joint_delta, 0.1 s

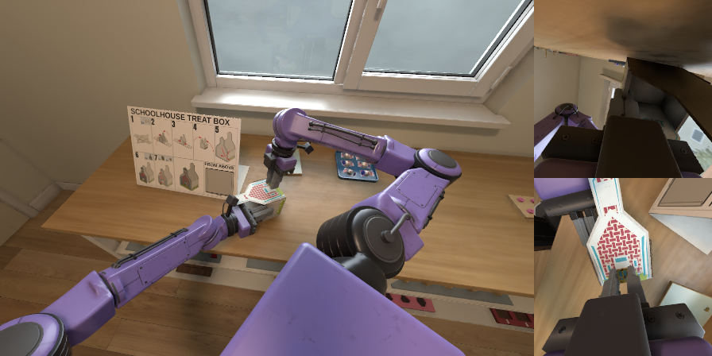R joints 112 109 73 129 -49 -107 -15, 346 -391 129, 8 22 -97, 94 -34 0, 16. L joints 81 -13 63 72 33 -28 63, 315 -331 67, -32 -91 -25, 94 -34 0, 6. Torso joints 670. Base. Head -51 49. Camera 99 -60 623, 42 -51 -75, -77 -63 0

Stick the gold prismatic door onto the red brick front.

R499498489501487514494484 L504497496499500500506494 B500500500
